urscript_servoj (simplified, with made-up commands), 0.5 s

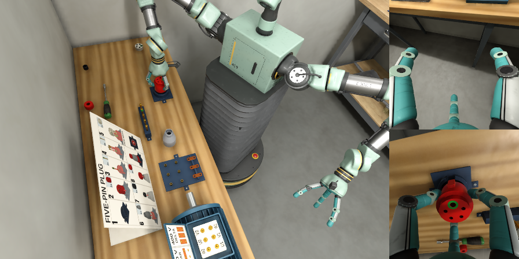R joints -40 130 17 137 105 -56 57, 328 -310 75, 0 0 -100, 91 42 0, 56, tips 0 -36 146, 32 19 146, -30 18 146. L joints 43 119 -94 122 -65 -13 -91, 296 575 68, 76 3 -65, 24 -94 24, 142, tips 0 82 147, 71 -41 147, -71 -41 147. Torso joints 307. Base. Camera 849 401 992, -42 -36 -84, -72 70 6
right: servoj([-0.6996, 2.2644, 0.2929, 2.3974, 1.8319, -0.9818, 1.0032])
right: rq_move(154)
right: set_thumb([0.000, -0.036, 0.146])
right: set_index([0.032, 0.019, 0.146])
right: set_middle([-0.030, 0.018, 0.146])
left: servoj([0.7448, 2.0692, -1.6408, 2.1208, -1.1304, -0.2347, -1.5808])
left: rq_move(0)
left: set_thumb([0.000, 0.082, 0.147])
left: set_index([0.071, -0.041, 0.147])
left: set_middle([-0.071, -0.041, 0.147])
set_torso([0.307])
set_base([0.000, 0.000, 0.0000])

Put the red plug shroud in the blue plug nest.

right: servoj([-0.7346, 2.2629, 0.2884, 2.3965, 1.7806, -0.9652, 1.0528])
right: rq_move(180)
right: set_thumb([0.000, -0.019, 0.141])
right: set_index([0.011, 0.005, 0.138])
right: set_middle([-0.011, 0.006, 0.138])
set_base([0.000, 0.000, -0.0001])
